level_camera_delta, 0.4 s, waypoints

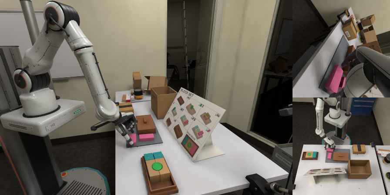R -108 510 744, 46 89 3, -7 0 100, 69, tips 21 5 177, 22 128 179, 9 62 104, -14 57 93, -30 55 84. Camera 1295, -1 34 94, 100 4 0

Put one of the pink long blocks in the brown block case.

R500512500500500500496t500506500i500495500m500500500r500500500l500500500
